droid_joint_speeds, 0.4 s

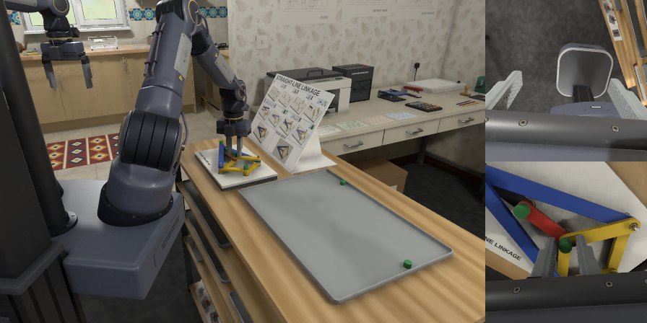R joints -17 52 -43 90 18 45 -12, 513 -294 66, -1 0 -100, -22 -97 0, 25. L joints -16 9 0 98 -20 79 21, 402 192 326, 0 0 -100, 0 -100 0, 110. Torso joints 558. Base. Camera -544 -484 536, 89 14 -42, 14 -99 -2

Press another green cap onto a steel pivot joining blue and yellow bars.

[-0.04, -0.12, -0.05, 0.05, -0.06, 0.07, -0.02, 0.75, 0.00, 0.00, 0.00, 0.00, 0.00, 0.00, 0.00, 0.00, 0.000, 0.000, 0.000, 0.000]
